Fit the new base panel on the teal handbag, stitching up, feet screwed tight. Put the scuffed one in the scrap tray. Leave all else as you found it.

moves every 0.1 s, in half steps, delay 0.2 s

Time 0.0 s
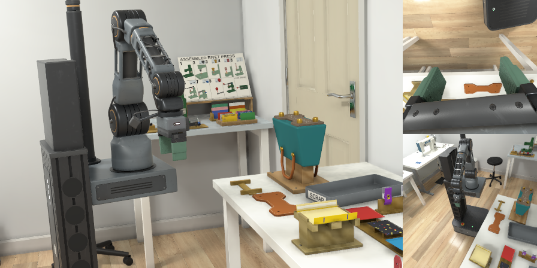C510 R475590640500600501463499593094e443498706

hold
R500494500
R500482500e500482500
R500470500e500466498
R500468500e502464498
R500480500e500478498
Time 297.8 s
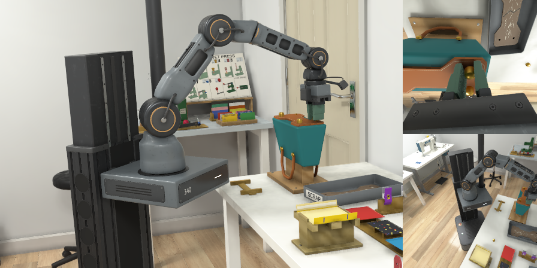C510 R588582715500600500543501410017e510505694

R500500500498466500500
R500502498500438500500
R500502498500412500500
R500500500498392500500
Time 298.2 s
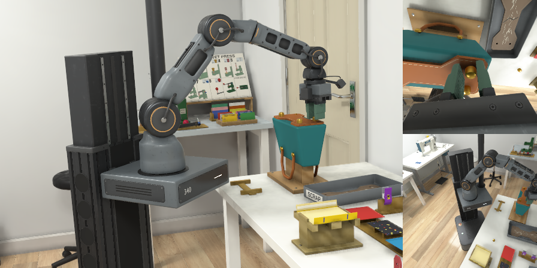C510 R588582715500600500565500424024e510505694

R500500500498382500500
R500500500498380502500
R500500498498380502500
R500500500500382500500
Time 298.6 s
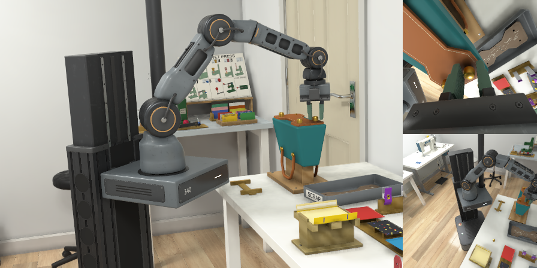C510 R588582715500600500600500499024e510505694

R500500500500382500500
R500500498498382500500
R500502498498380500500
R500500500500382502500
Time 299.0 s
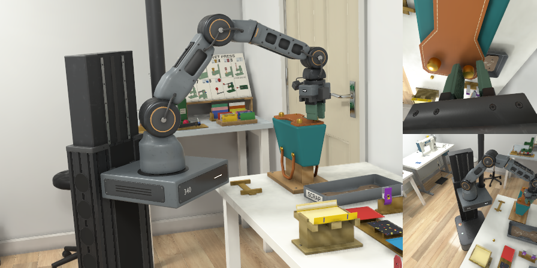C510 R588582715500600500564500577024e510505694

R500500500498382502500
R500500500498380500500
R498500500500380500500
R500500500500382500500
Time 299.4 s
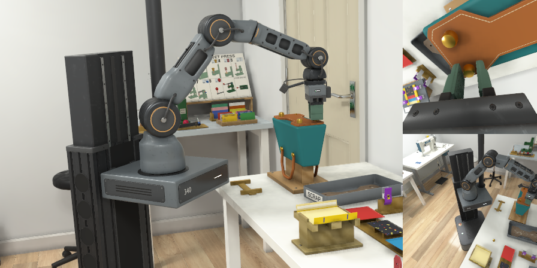C510 R588582715500600500479500598024e510505694

R500502500498380500500
R500500500498382500500
R498500498498382502500
R500500498498382500500
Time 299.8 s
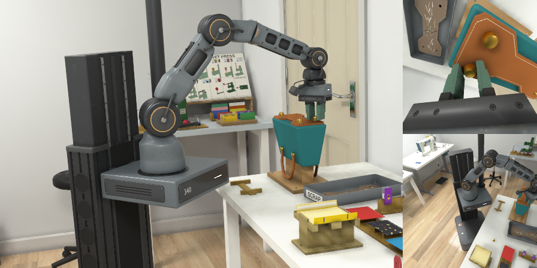C510 R588582715500600500416500555024e510505694

R500500500500380500500
R500500500500380500500
R500500500498380500500
R500500500498380500500
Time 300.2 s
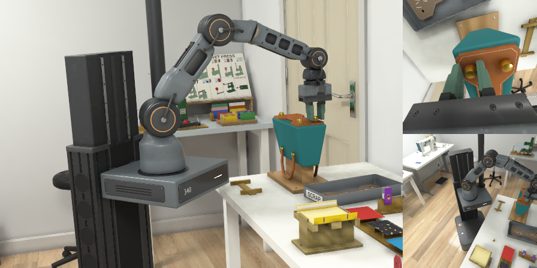C510 R588582715500600500405500469024e510505694

R500500500498382500500
R500500498498386500500
R500500500500400502500
R500500500500422502500
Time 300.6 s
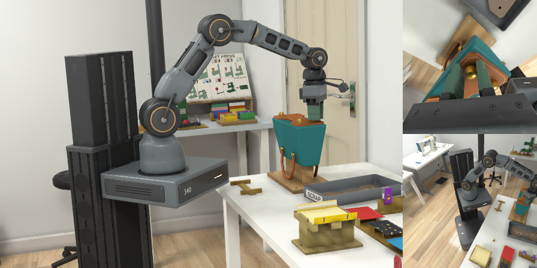C510 R588582715500600500474500403024e510505694

R500500498500458500500
hold
R500500500500498500500
hold
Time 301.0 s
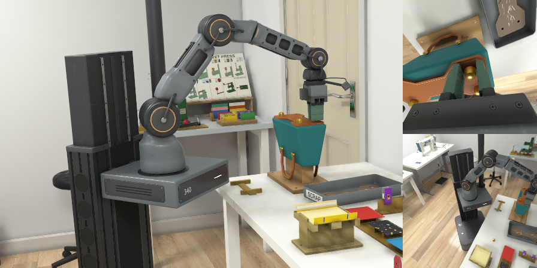C510 R588582715500600500510500401024e510505694

hold
R498500500500504500476
R498500500500506500500
R498500500500506500500
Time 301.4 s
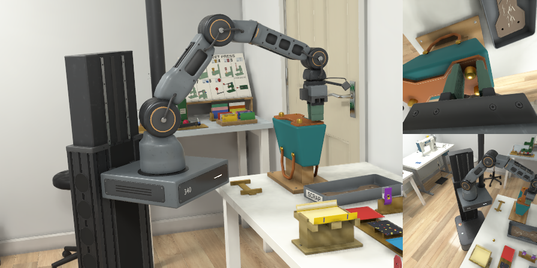C510 R588583715500600500510500400024e510505694

R500500498500512500500
R500500500500534500500
R500500500500562498500
R500500500502590498500
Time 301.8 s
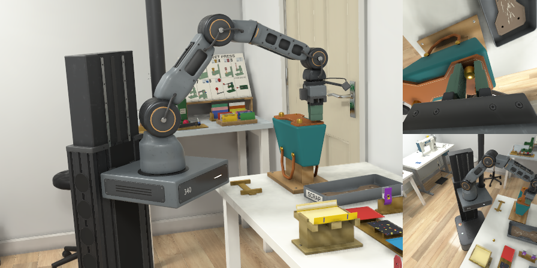C510 R588583715500600500496500400017e510505694

R500500500502608500500
R500500502502616498500
R500500502502620498500
R500500502502620498500
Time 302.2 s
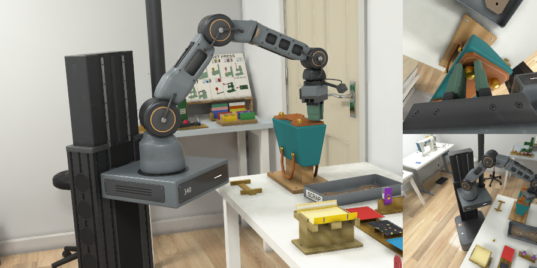C510 R588583715500600499428499431017e510505694

R500500502502618498500
R500500502502618496500
R500500502502620496500
R500500502502620496500
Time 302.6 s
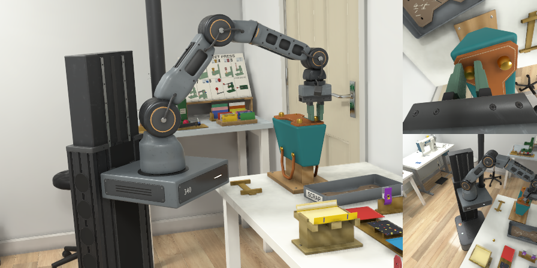C510 R588583715499600499400499501017e510505694

R502500502502618496500
R502500502502618496500
R502500502500620496500
R502500502500620498500
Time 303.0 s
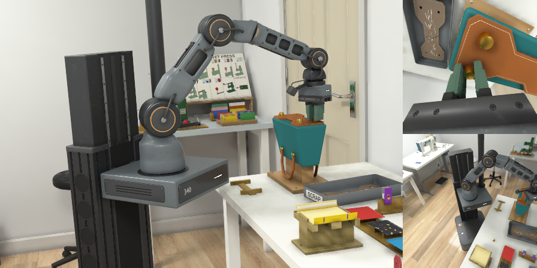C510 R587583715499600500438499579017e510505694

R502500502500620498500
R502500502500620498500
R502500502500620498500
R502500500500618498500
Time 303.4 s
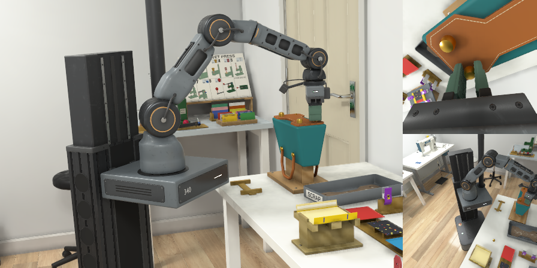C510 R587583715499600500523500597017e510505694

R502500500500618498500
R502500500500620498500
R502500500500620498500
R502500500500618498500
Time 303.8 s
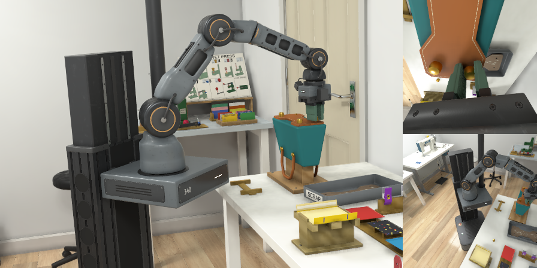C510 R587583715499600500590501543017e510505694

R500500500500620498500
R500500500500620498500
R500500500500616498500
R500500500500598498500
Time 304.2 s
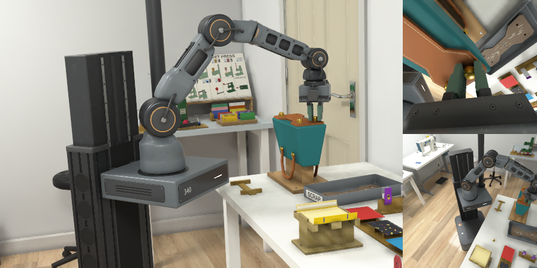C510 R588583715499600500584501446017e510505694

R500500500500576498500
R500500500500544498500
hold
R500500500498502498500
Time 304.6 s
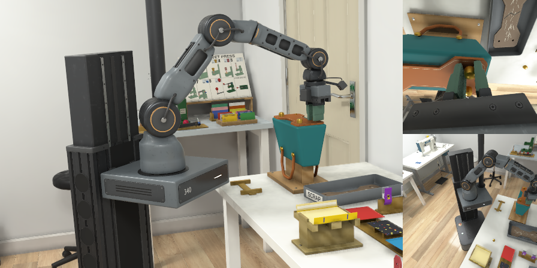C510 R588583715499600501542501409017e510505694

hold
hold
R500500500498496498510
R500500500498494498507
R500500500498494498500
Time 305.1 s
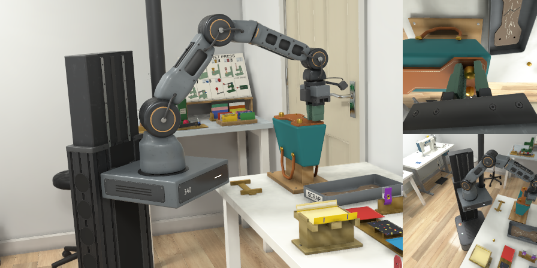C510 R588583715499600501542501409017e510505694

R500500500498488498500
R500500500498466498500
R500500500498438500500
R500500500498410500500
